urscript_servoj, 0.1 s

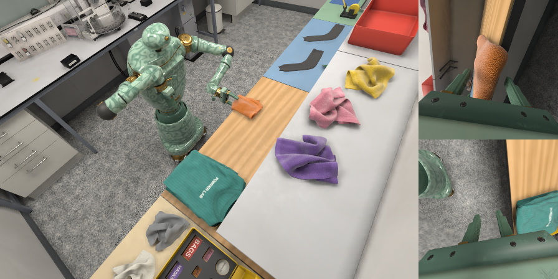R joints 141 59 -91 134 -109 116 -52, 405 -220 230, 26 0 -97, 97 1 26, 34. L joints 82 40 -110 119 6 -103 51, 580 155 7, 99 -1 -17, -17 0 -99, 76. Torso joints 191. Base. Camera 1131 -686 1054, -41 39 -82, 80 59 -12
servoj([2.4593, 1.0223, -1.5818, 2.3444, -1.9060, 2.0214, -0.9151]) # right
rq_move(175) # right
servoj([1.4238, 0.6992, -1.9202, 2.0846, 0.0988, -1.8017, 0.8971]) # left
rq_move(79) # left
set_torso([0.191])
set_base([0.000, 0.000, 0.0000])

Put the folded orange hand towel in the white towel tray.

servoj([1.4235, 0.7004, -1.9191, 2.0884, 0.1003, -1.8042, 0.8960]) # left
rq_move(172) # left
